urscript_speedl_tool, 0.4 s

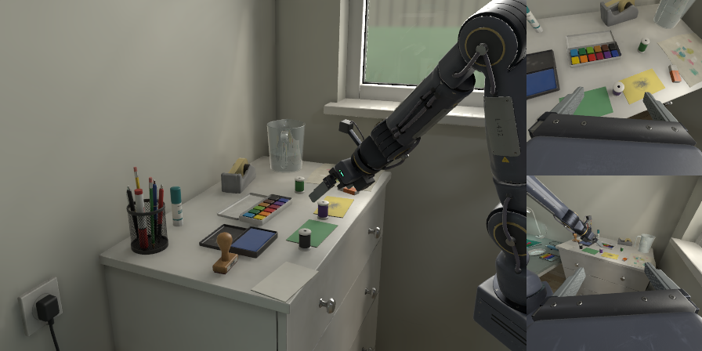R 661 283 1157, -97 16 16, 13 -20 97, 110. L 156 424 1111, -45 70 56, 77 -2 64, 110. Camera 514, -1 33 94, 100 2 0

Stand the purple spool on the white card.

speedl(in_tool([-0.001, 0.001, 0.001, 0.00, 0.00, 0.00]), a=5) # right
rq_move(0) # right
speedl(in_tool([0.005, 0.036, 0.068, 0.24, -0.11, -0.22]), a=5) # left
rq_move(0) # left
